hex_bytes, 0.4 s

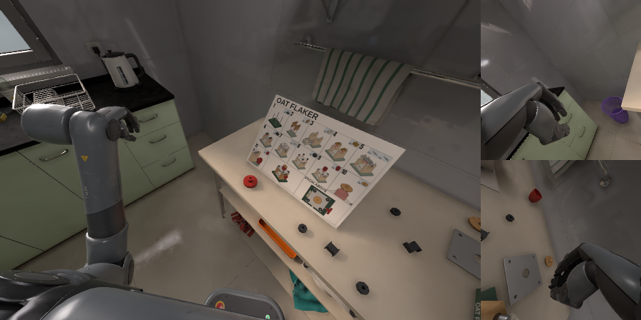R 672 377 67, 38 92 -7, 29 -5 96, 23, tips 17 25 123, 25 64 125, 6 64 124, -14 43 56. L -345 332 429, -5 94 34, 9 34 -94, 14, tips 16 -31 123, 25 -62 124, 6 -62 124, -13 -40 66. Base. Camera 558, 0 73 68, 100 0 0

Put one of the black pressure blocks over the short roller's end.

6FF42166D81C752B91EA3800800800800800800800800800800800800800800800800800800D9C800800800800800800800800800800800800800800800
